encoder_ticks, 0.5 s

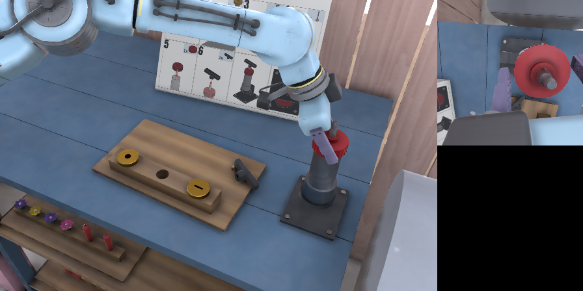R joints -4 68 -46 48 21 55 -1, 816 -197 1005, 39 -32 -87, -63 -78 1, 70. Torso joints 584. Camera 385 -581 1483, 34 63 -69, 87 -48 -1
2004,2827,1529,2592,2292,2671,2032,70,584

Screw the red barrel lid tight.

2149,2707,1843,2738,2356,2566,1418,70,585
